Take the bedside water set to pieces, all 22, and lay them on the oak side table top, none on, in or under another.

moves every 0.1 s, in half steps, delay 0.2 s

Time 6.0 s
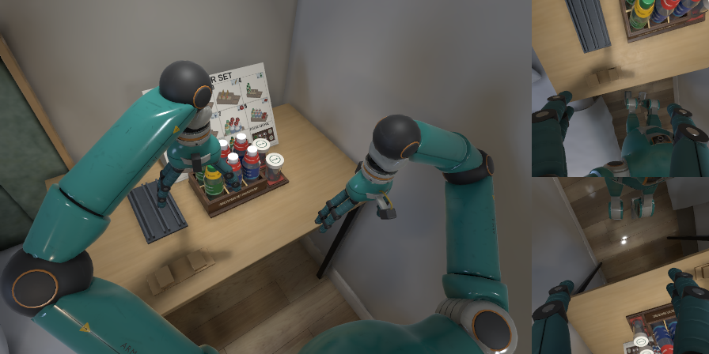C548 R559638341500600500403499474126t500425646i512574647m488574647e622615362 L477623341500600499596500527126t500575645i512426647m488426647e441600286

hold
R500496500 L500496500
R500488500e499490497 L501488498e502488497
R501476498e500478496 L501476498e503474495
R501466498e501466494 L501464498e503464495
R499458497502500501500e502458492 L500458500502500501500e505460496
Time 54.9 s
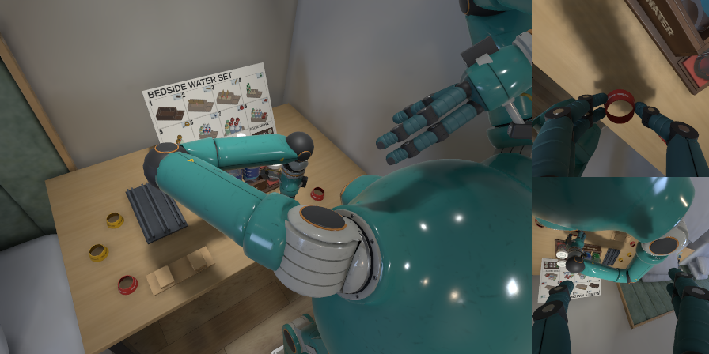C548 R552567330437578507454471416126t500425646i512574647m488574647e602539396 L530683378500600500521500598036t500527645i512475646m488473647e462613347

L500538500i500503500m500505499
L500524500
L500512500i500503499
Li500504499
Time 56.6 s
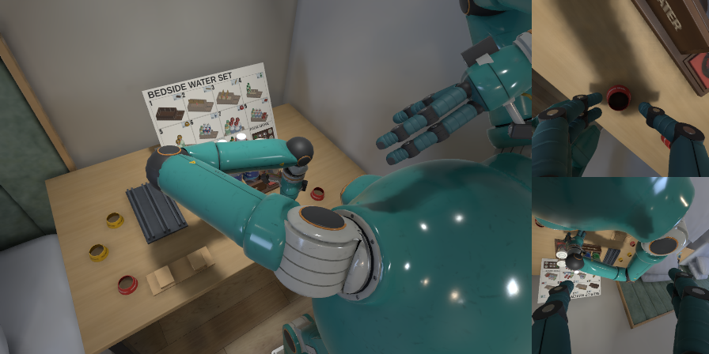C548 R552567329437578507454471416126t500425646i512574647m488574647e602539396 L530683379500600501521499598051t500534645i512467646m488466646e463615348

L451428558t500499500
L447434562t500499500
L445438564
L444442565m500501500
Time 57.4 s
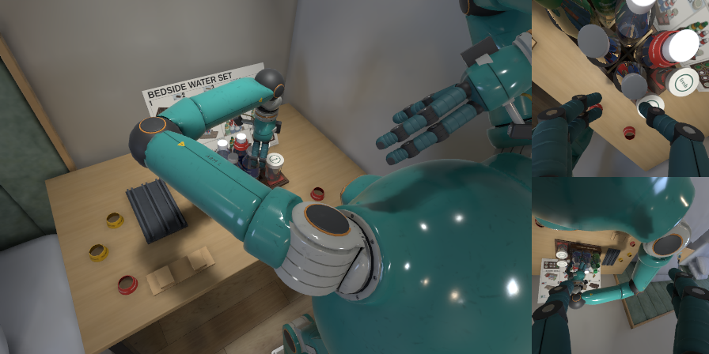C548 R552567330437578507454471416126t500425646i512574647m488574647e602539396 L508654404500600500521500598050t500534646i512467646m488467646e460597347

L451470558
L460482548
L473498532
L485510519501498501500
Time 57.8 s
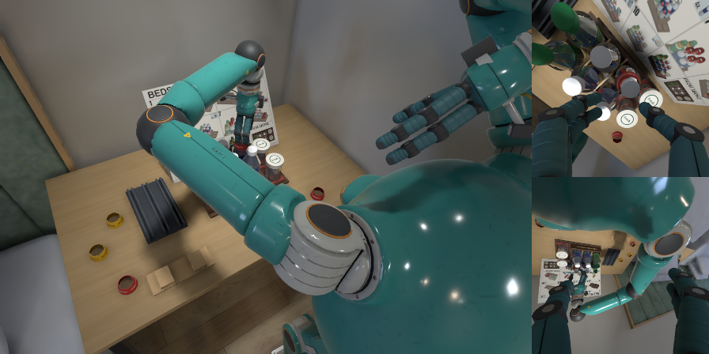C548 R552567330437578507454471416126t500425646i512574647m488574647e602539396 L497647417500600500521500598050t500534646i512467646m488467646e463593350

L493510507
hold
hold
hold
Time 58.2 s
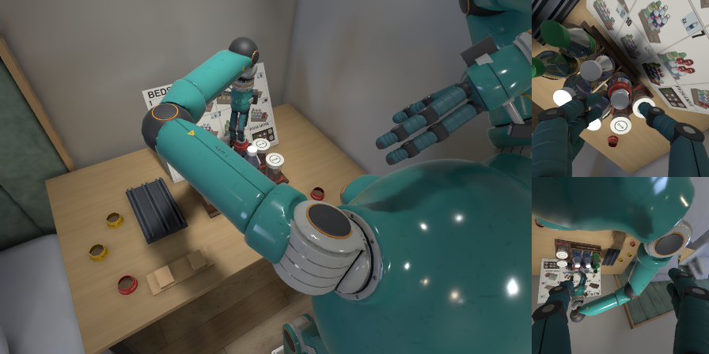C548 R552567330437578507454471416126t500425646i512574647m488574647e602539396 L493648421500600500520500598050t500534646i512467646m488467646e464594352

L501516501
L501530501
L501542501
L500544503500502500500
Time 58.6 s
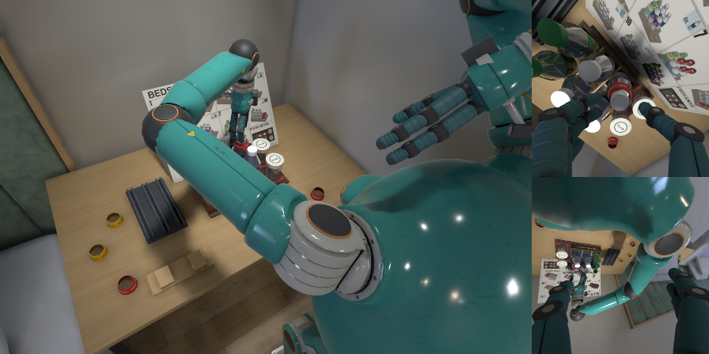C548 R552567329437578507454471416126t500425646i512574647m488574647e602539396 L494650421500600500520500598050t500534646i512467646m488467646e464594352

L501538501e501512501
L500528500
L500514500
hold
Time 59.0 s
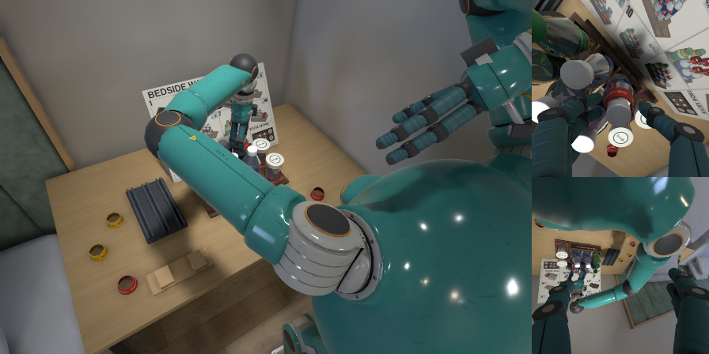C548 R552567330437578507454471416126t500425646i512574647m488574647e602539396 L494659421500600500521500598050t500534646i512467646m488467646e465598353

hold
Lt500496500i500504500m500504500
Lt500489500i500511500m500510500
Lt500496499i500502500m500502500
Lt500498500i500502500m500501500
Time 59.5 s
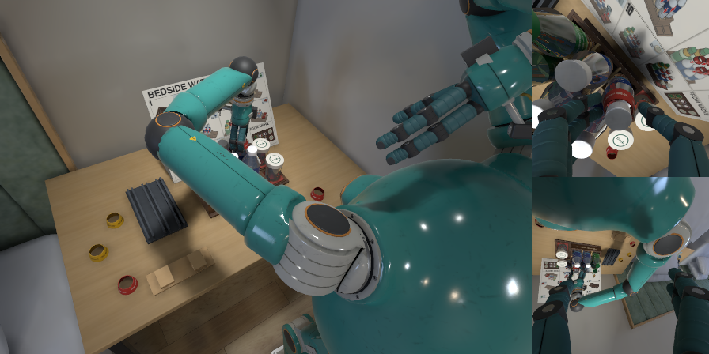C548 R552567330437578507454471416126t500425646i512574647m488574647e602539396 L494660421500600500521500598046t500532646i512468646m488469647e465599353

Lt500498500i500501500m500502500
Lt500493499i500505499m500505499
Lt500490498i500507499m500508499
Lm500508498
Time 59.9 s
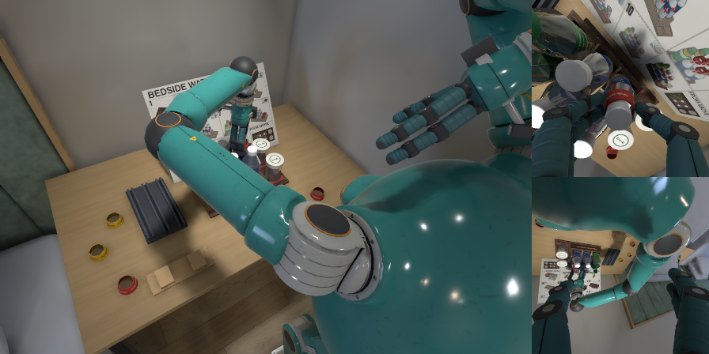C548 R552567330437578507454471416126t500425646i512574647m488574647e602539396 L494660421500600500521500598038t500527646i512472646m488471647e465599353

Lt500491497i500507498m500509498
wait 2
L500476500t500491498i500506499
L500452500499500499500
L500436500
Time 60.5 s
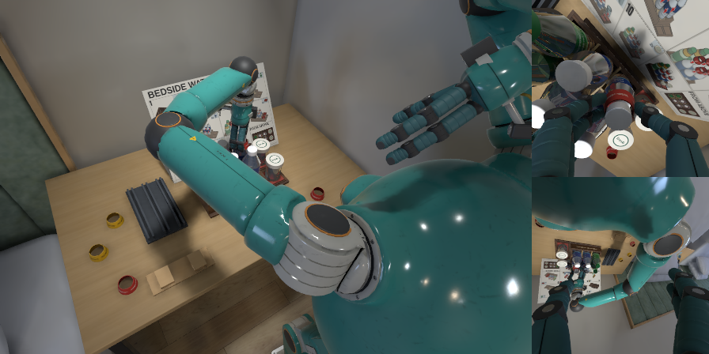C548 R552567330437578507454471416126t500425646i512574647m488574647e602539396 L494660421500600500521500598036t500526645i512474646m488472647e465599353

L500438497
L501448487
L503468470
L507486440
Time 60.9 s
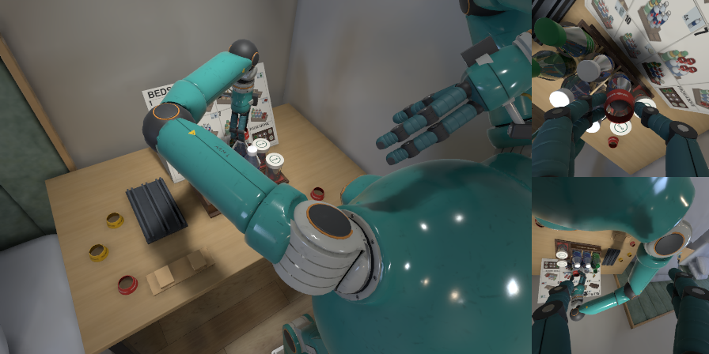C548 R552567330437578507454471416126t500425646i512574647m488574647e602539396 L494648421500600500521500598036t500526645i512474646m488472647e465593353

L510500416
L511514401
L511524398
L511536401
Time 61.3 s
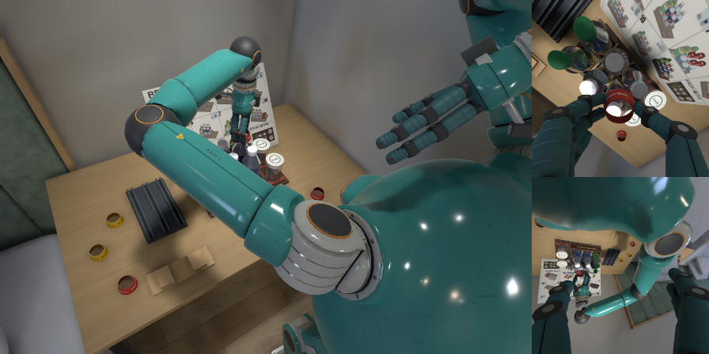C548 R552567330437578507454471416126t500425646i512574647m488574647e602539396 L495644409500600500521500598036t500526645i512474646m488472647e459591344

L513544405
L510554408
L510560411e479510444
L510570419e483514451
